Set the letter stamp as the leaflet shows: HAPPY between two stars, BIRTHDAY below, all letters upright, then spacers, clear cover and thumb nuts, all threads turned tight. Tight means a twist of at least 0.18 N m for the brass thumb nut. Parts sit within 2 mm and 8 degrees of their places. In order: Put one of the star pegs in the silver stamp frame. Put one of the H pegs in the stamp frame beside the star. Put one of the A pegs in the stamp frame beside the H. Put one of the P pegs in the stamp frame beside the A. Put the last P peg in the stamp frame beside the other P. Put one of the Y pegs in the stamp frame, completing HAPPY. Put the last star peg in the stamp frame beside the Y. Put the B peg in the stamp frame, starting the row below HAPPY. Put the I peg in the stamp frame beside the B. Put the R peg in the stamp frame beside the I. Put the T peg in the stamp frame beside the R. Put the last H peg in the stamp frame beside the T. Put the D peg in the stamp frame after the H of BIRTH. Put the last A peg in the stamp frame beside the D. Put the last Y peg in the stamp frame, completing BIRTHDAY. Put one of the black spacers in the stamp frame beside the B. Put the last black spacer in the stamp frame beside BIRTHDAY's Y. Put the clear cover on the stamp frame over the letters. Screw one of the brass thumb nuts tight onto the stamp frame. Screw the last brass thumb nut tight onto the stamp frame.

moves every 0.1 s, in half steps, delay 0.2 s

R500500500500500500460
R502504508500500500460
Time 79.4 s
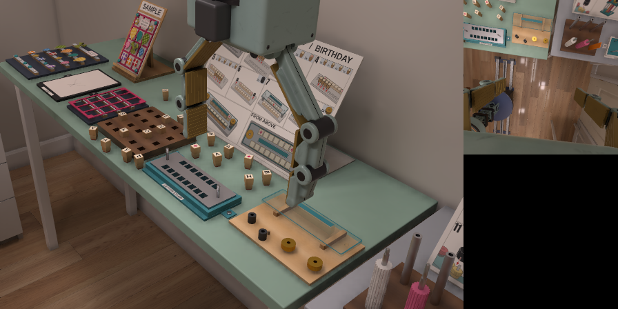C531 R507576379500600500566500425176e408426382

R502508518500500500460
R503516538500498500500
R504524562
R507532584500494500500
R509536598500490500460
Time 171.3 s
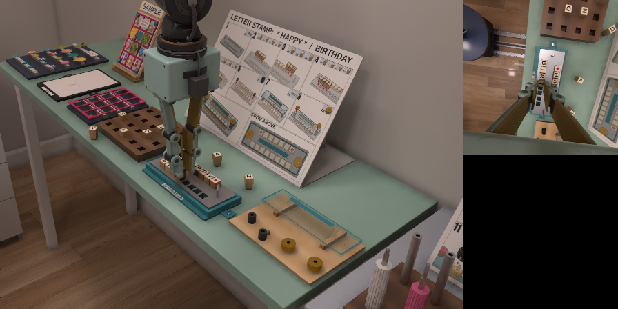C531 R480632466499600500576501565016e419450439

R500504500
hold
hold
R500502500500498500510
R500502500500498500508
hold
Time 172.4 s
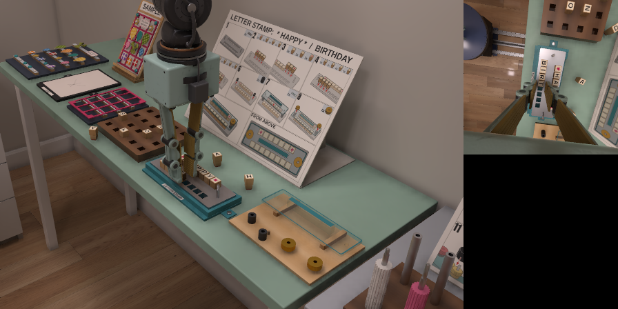C531 R480634466500600500575500566024e420451439

R542472504500560500500
R544488504500574500500
R543500502500580500500
R545502503500582500500
R544500504500582500500
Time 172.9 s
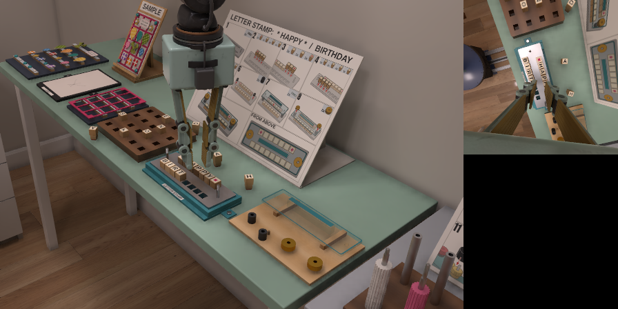C531 R489626467500600500598500521024e420450438

R542500504500582498500
R544500504500582498500
R544500504500582498500
R543502502500582498500
R543502502500582498500
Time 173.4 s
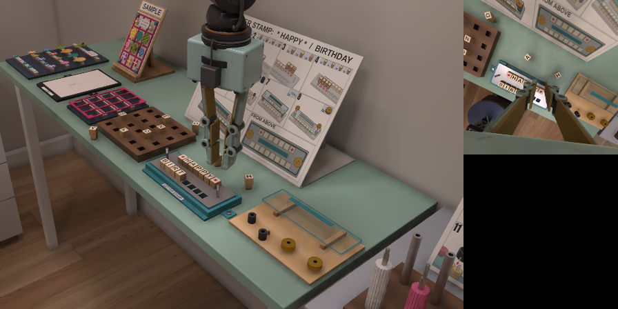C531 R501626468499600500583501445024e425456437

R545500503500578498500
R548502505500570498500
R544504504500552498500
R531510502501528496500
R516516501
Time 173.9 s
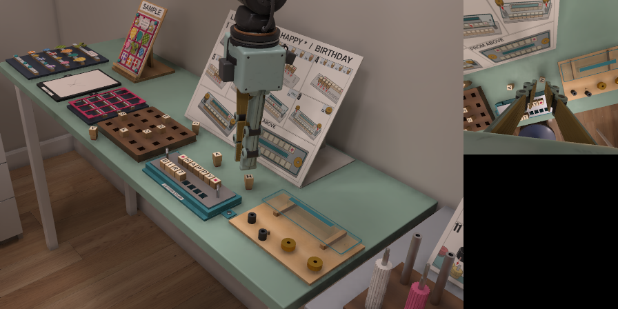C531 R512627469499600500530500405024e431464437

R506512501
R502506500500500498500
R500502500
hold
hold
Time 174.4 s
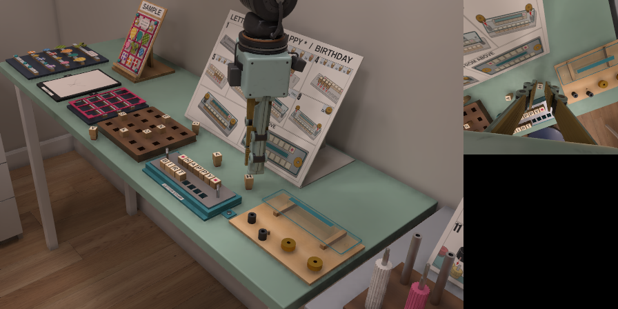C531 R517629469500600500517500401024e433468437

hold
R500510502
R500518502
R500526500
R500526500
R500520500
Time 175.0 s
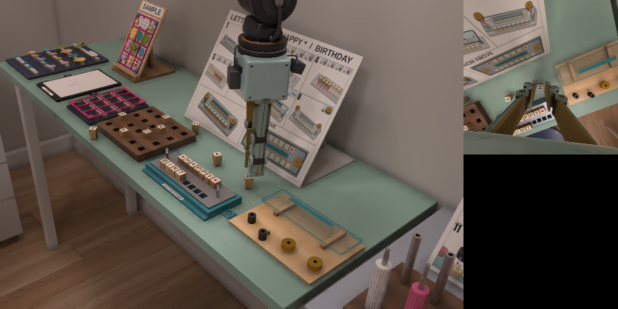C531 R517631470500600500517500402024e434469438

R500512500
hold
hold
hold
R500500500500500500489
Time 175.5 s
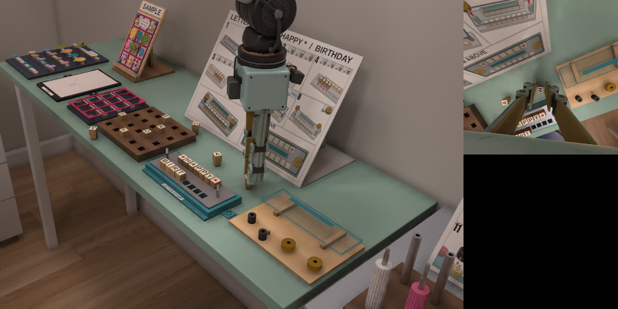C531 R517636470500600500517500402024e435472438

hold
hold
hold
R500498500500500500495
R500488500
R500474500500502500500
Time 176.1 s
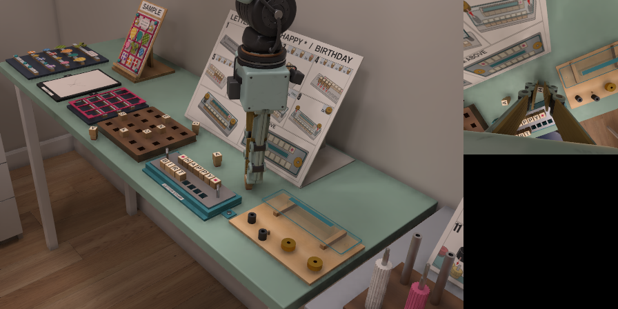C531 R517636470500600500517500402016e435472438

R496454499500506500500
R485440497500514502500
R460448492500538502500
R435468489500562502500
R422486485500572502500
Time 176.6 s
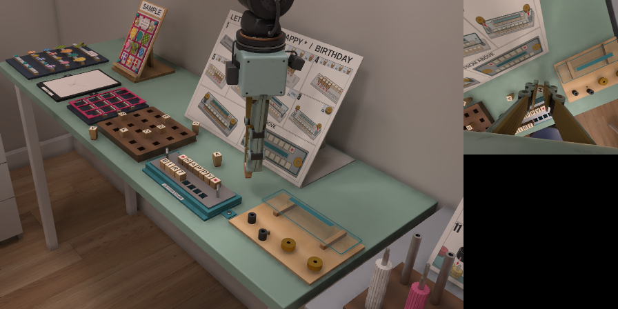C531 R516627469501600500512500401016e432465437

R419494483499574504500
R421500483499574504500
R424502485499568504500
R432506487499554504500
R445510489499536504500
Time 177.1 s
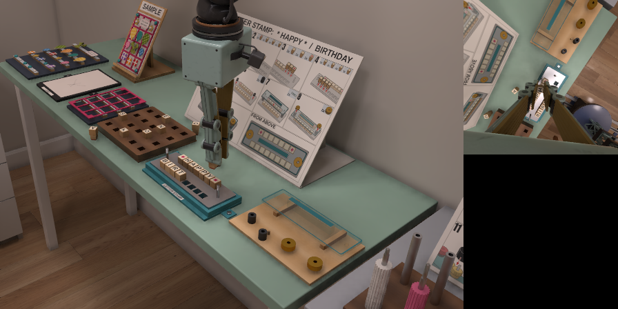C531 R495622465502600501448502415016e421450435

R468518494499518504500
R487520498499506504500
R498520500
R500512500
hold
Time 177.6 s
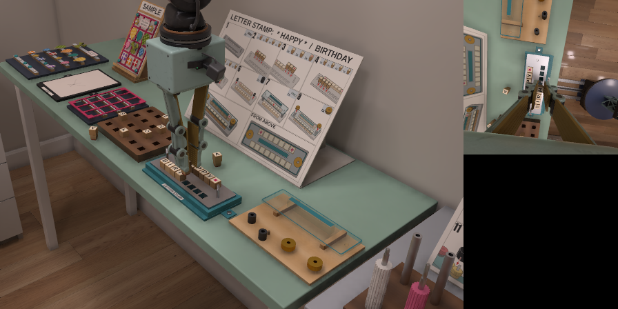C531 R483625463501600500425501434016e418446435

hold
hold
R502512500
R502524500
R500530500
